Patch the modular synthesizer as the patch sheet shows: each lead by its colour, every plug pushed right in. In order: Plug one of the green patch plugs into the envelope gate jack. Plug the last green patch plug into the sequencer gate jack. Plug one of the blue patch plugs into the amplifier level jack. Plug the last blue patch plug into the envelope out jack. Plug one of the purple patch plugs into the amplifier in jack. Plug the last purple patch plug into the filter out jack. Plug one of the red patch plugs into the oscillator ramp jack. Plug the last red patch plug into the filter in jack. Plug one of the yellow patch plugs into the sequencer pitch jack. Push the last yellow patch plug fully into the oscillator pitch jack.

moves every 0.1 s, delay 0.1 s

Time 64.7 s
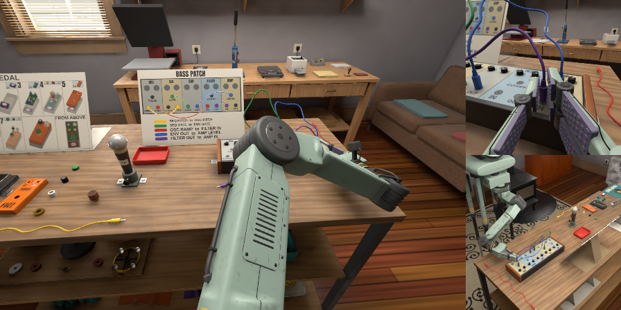C535 R572598399464507593593499536010e514553330 E496536

hold
R500504501
R500501501
R500500501
R500499500
hold
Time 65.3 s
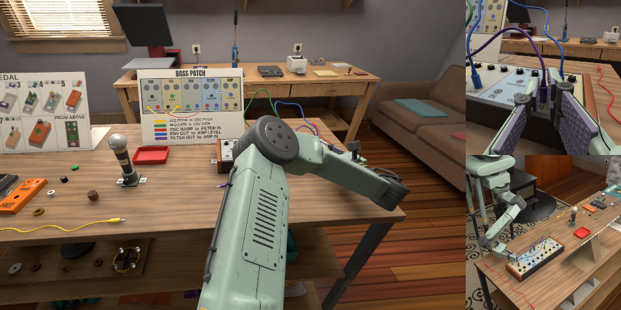C536 R572598398464508593593500536010e513553330 E496536

R500499500
hold
hold
R500499500500500500513
hold
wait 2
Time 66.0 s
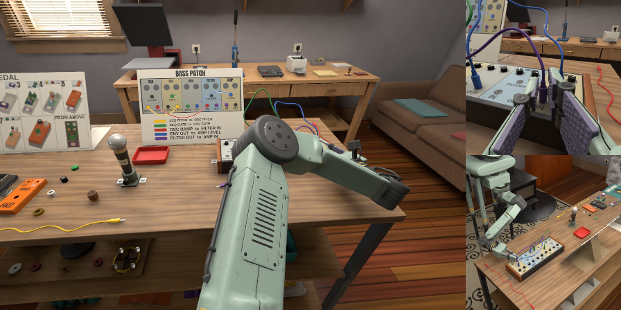C536 R572598398465509593593500536016e513552330 E496536

hold
hold
R502499494
R506495482
R507492474496503499500
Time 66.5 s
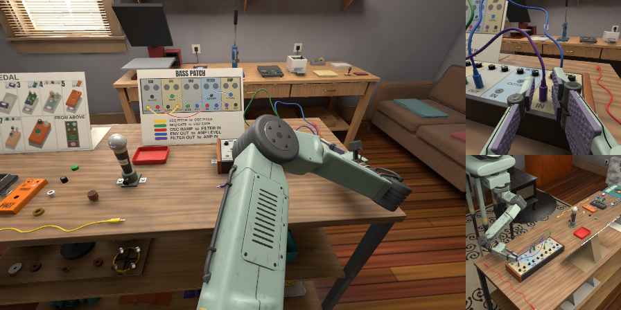C536 R572597396465509593593500536023e513552330 E496536

R502493473488506497500e481480496
R494496478481509498500
R490499483477511499500e454487498
R486501488476511501500e449503502
R484501491477512504500e450512503
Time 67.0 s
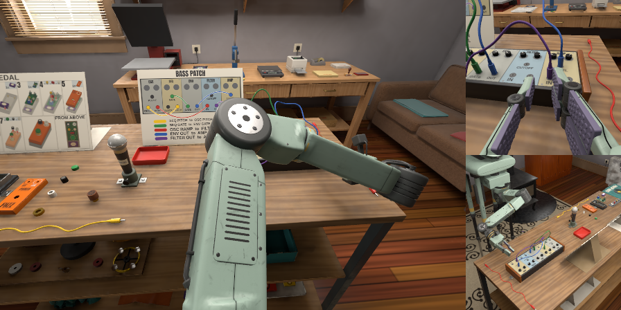C536 R571595384479537591598506520023e500544328 E496536

R483500492479512505500e456507499
R481501493480512506500e461508497
R478501493481512508500e464512497
R476502494482512509500e468508495
R475501494484512509500
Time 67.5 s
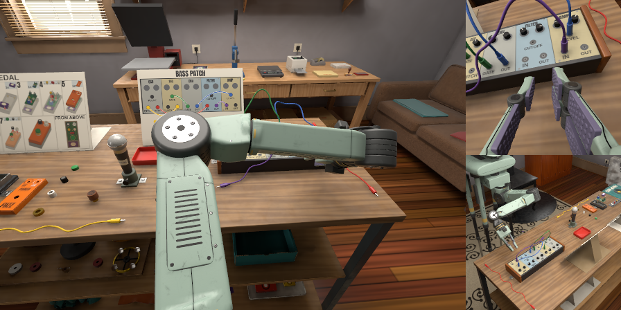C536 R559596379492569572597522490023e474550327 E496536

R473500494485512510500
R470501494485512510500
R469501495486512509500
R467501496487512509500
R465501496488512509500
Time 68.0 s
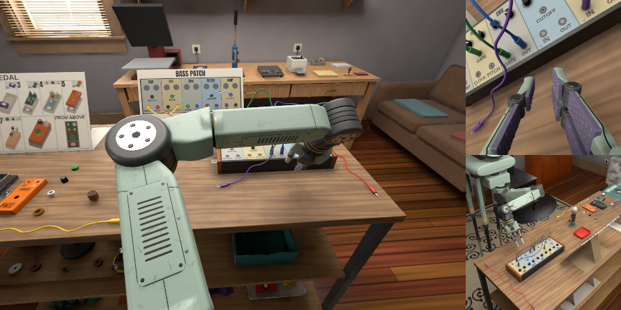C536 R544596376493584554587532463023e462549323 E496536

R464501496488511508500
R463500497487511507500
R461500498487512506500
R461500499487512505500
R461500499487512504500
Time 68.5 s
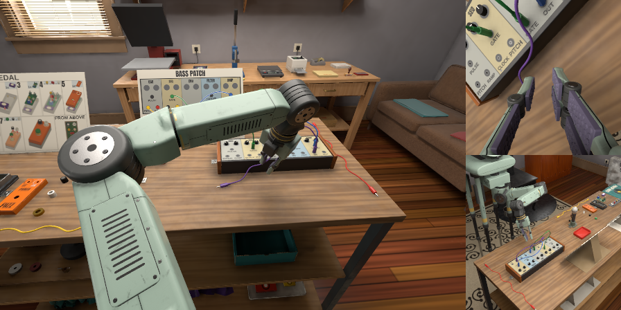C536 R523596375491593535571531437023e449550316 E496536

R463501499487512503500
R465501500487513502500e488503491
R468500501486514502500
R472500501486515502500
R474502501486516502500
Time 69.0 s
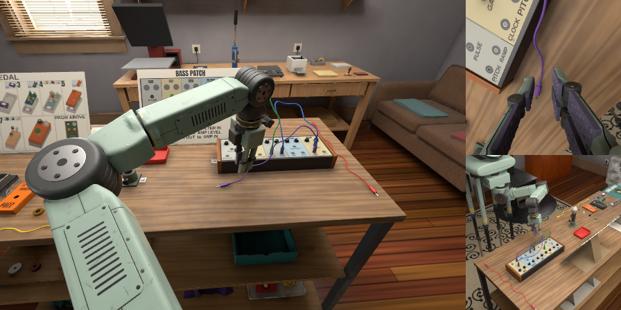C536 R504596375493599512551514415023e441552310 E496536

R479506501488515501500e501502502
R485511501491512501500e502495500
R491514501495507502500e502495500
R496516501
R499513500
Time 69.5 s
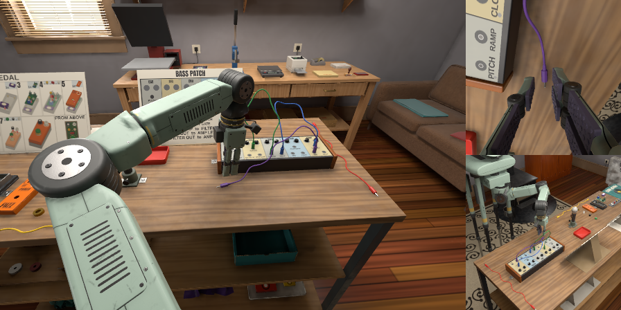C536 R495601375492600497532500405023e441553311 E496536

hold
hold
hold
R501509500500498500500
R501519499500497500500
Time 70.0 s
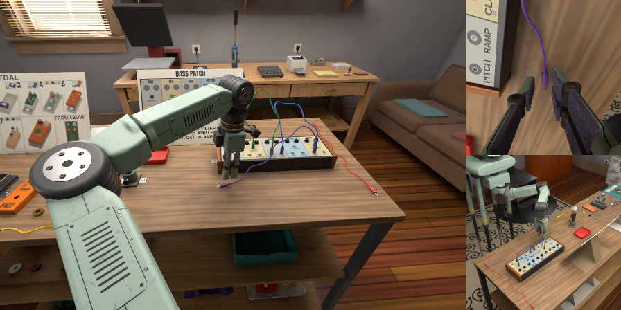C536 R495604375492600497532500405023e440554311 E496536

R501521499
R500517499
R500513499
R500509500500500499496
R500505501
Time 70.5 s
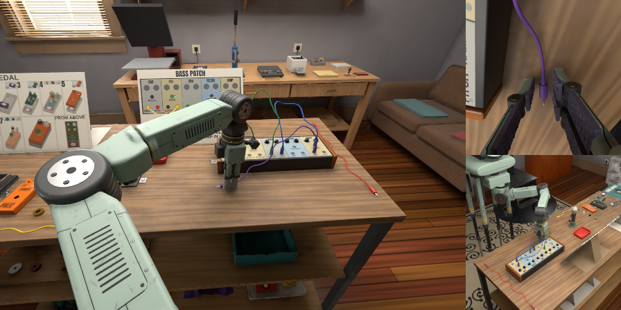C536 R496613375492600497535500406023e439558311 E496536

R500503500500500500478
hold
hold
hold
hold
